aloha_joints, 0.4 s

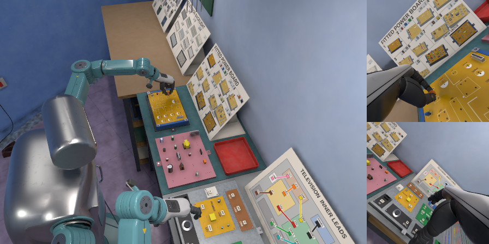R joints 137 65 -73 130 98 -102 65, 403 -252 1120, 0 0 -100, 100 0 0, 96, tips 15 -12 123, 21 106 124, 4 106 125. L joints 97 83 -79 99 75 -56 25, 559 481 920, 7 0 -100, -99 -8 -6, 0, tips 15 -37 124, 16 -56 125, 6 -45 63. Torso joints 194. Base. Camera 318 -536 1916, 20 61 -76, 96 -28 3
[1.685, 1.454, -1.386, 1.731, 1.300, -0.973, 0.428, 0.00, 0.015, -0.037, 0.124, 0.016, -0.056, 0.125, 0.006, -0.045, 0.063, 2.394, 1.137, -1.270, 2.267, 1.714, -1.776, 1.140, 1.00, 0.015, -0.012, 0.123, 0.021, 0.106, 0.124, 0.004, 0.106, 0.125, 0.194, 0.000, 0.000, 0.000]

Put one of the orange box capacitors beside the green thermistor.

[1.646, 1.464, -1.405, 1.722, 1.288, -0.914, 0.427, 0.00, 0.016, -0.049, 0.120, 0.018, -0.045, 0.121, 0.006, -0.045, 0.063, 2.394, 1.137, -1.270, 2.266, 1.713, -1.776, 1.140, 1.00, 0.015, -0.012, 0.123, 0.021, 0.106, 0.124, 0.004, 0.106, 0.125, 0.194, 0.000, 0.000, 0.000]
